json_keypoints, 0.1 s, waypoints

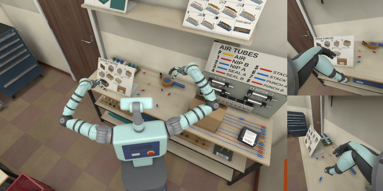R 434 -276 429, 0 57 -82, 100 1 0, 48, tips 13 9 105, 18 70 106, 3 70 105. L 502 236 328, 0 -57 -82, -100 0 0, 72, tips 13 3 105, 18 -82 106, 4 -82 105. Base. Camera -462 -4 1323, 64 -4 -77, -11 -99 -4
{"right": {"points": [434.8, -345.0, 527.8, 400.2, -276.6, 429.4, 468.4, -276.2, 429.3], "thumb": [12.9, 8.8, 104.9], "index": [17.9, 69.6, 105.9], "middle": [3.1, 69.5, 105.4]}, "left": {"points": [501.8, 304.5, 426.1, 455.7, 235.7, 327.9, 547.7, 235.8, 327.7], "thumb": [12.9, 2.8, 105.0], "index": [17.9, -81.8, 105.6], "middle": [3.6, -81.7, 105.4]}, "base": [0.0, 0.0, 0.000]}

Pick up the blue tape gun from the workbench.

{"right": {"points": [434.2, -345.5, 527.5, 400.1, -276.5, 429.2, 468.6, -276.3, 429.5], "thumb": [12.6, 8.2, 105.2], "middle": [3.1, 69.6, 105.4]}, "left": {"points": [499.9, 304.4, 425.7, 454.9, 235.1, 327.3, 546.6, 235.6, 327.8], "thumb": [12.9, 2.7, 105.1], "index": [17.8, -81.2, 105.8], "middle": [3.6, -81.9, 105.4]}, "base": [9.6, 60.6, 0.145]}
